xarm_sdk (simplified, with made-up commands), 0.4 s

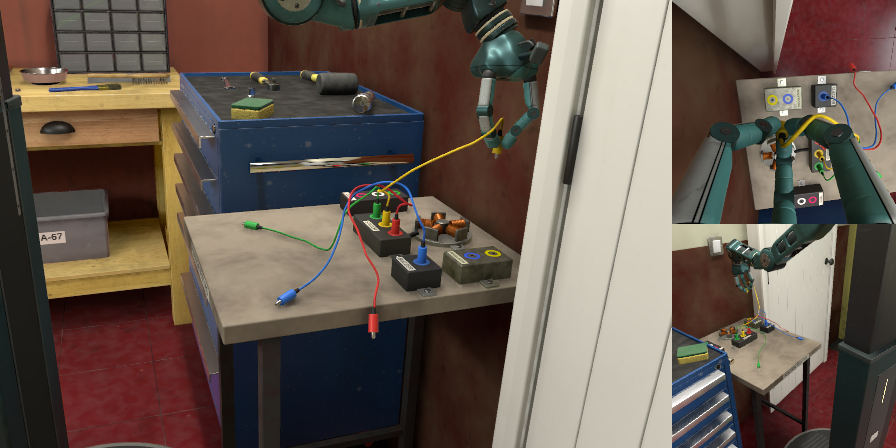R 678 -10 1022, -4 -24 -97, -95 32 -4, 7, tips 0 -13 151, 8 5 150, -11 6 151. Base. Camera 338 -949 1246, 9 93 -36, 100 -9 3
arm.set_servo_cartesian([678.2, -10.1, 1022.4, -177.6, -13.6, -109.0])
arm.set_gripper_position(39)
arm.move_thumb(0.0, -12.9, 151.2)
arm.move_index(8.3, 4.8, 149.6)
arm.move_middle(-11.0, 6.3, 150.7)
base.move(0.0, 0.0, 0.0)

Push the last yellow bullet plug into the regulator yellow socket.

arm.set_servo_cartesian([692.6, -13.9, 1024.8, -177.8, -13.6, -107.3])
arm.set_gripper_position(146)
arm.move_thumb(0.0, 12.6, 134.7)
arm.move_index(-18.7, -10.7, 126.6)
arm.move_middle(19.0, -11.2, 125.7)
base.move(0.1, 0.0, 0.0)
